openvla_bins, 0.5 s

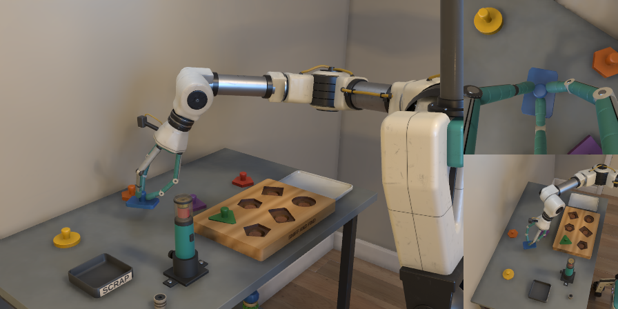R -221 96 1329, -46 81 35, 50 -8 86, 16, tips 0 -16 199, 12 7 199, -11 7 199. Base. Camera 1425, 0 -93 -36

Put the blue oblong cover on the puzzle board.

215 124 116 128 191 152 1 128 130 128 125 126 127 131 127 126 128 128 128
